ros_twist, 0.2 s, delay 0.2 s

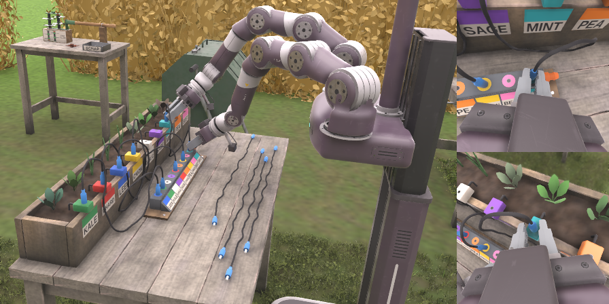R 659 -217 159, 60 44 -66, 59 -81 0, 23. L 557 -170 72, 71 -22 -67, -30 -95 0, 12. Base. Camera 151 1338 716, 16 -91 -39, -98 -20 5

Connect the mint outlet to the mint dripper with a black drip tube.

right_twist: {linear: {x: 0.000, y: 0.000, z: 0.000}, angular: {x: 0.00, y: 0.00, z: 0.00}}
right_gripper: {position: 0.023}
left_twist: {linear: {x: 0.000, y: 0.000, z: 0.000}, angular: {x: 0.00, y: 0.00, z: 0.00}}
left_gripper: {position: 0.006}
cmd_vel: {linear: {x: 0.000, y: 0.000}, angular: {z: 0.00}}
